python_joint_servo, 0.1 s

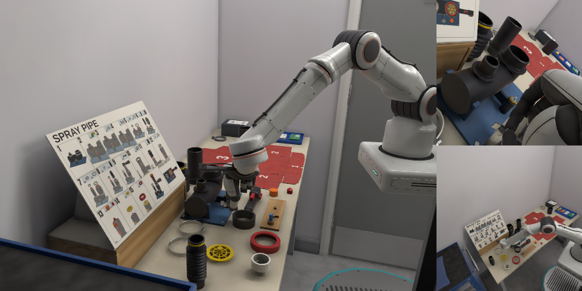R joints -35 56 75 -67 90 108, 643 224 64, 2 -12 -99, 18 -98 12, 0, tips 24 57 154, 26 76 156, 9 64 89, -15 61 79, -31 59 72. Torso joints 568. Base. Camera 573 1182 586, 11 -94 -32, -99 -12 1
arm.servo_j([-0.619, 0.972, 1.306, -1.169, 1.573, 1.890])
arm.gripper.move(0.000)
arm.move_thumb(0.024, 0.057, 0.154)
arm.move_index(0.026, 0.076, 0.156)
arm.move_middle(0.009, 0.064, 0.089)
arm.move_ring(-0.015, 0.061, 0.079)
arm.move_little(-0.031, 0.059, 0.072)
torso.move(0.568)
base.move(0.000, 0.000, 0.000)

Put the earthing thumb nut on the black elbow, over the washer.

arm.servo_j([-0.518, 0.978, 1.238, -1.141, 1.754, 1.879])
arm.move_thumb(0.025, 0.064, 0.151)
arm.move_index(0.028, 0.069, 0.153)
arm.move_ring(-0.015, 0.062, 0.079)
arm.move_little(-0.030, 0.059, 0.072)
